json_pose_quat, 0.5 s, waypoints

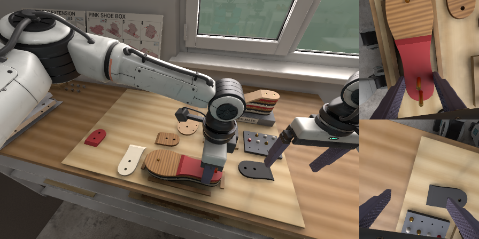R 430 -264 79, 0 0 -100, -8 100 0, 119. L 381 -25 57, 0 0 -100, 100 -5 0, 58. Base. Camera 150 15 481, 70 13 -70, 19 -98 0
{"right": {"position": [0.430, -0.264, 0.079], "rotation": [0.001, -0.039, 0.999, 0.001], "gripper": 0.119}, "left": {"position": [0.381, -0.025, 0.057], "rotation": [0.001, -0.725, -0.688, -0.001], "gripper": 0.058}, "base": [0.000, 0.000, 0.000]}

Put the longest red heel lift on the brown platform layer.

{"left": {"position": [0.381, -0.025, 0.056], "rotation": [0.001, -0.726, -0.688, -0.001], "gripper": 0.073}}
